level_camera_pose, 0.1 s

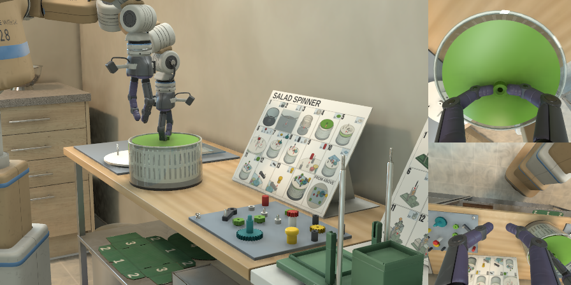R -182 249 1513, -1 100 0, -54 -1 84, 22, tips 0 -19 146, 0 19 146. L -146 374 1817, -2 100 2, -16 2 -99, 17, tips 0 18 129, 0 -16 130. Base. Camera 500, 0 21 98, 100 1 0
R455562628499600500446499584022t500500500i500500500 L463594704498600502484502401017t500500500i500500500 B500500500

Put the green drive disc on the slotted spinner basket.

Rt500499500 L463594705498600502484502401002t500492496i500514492
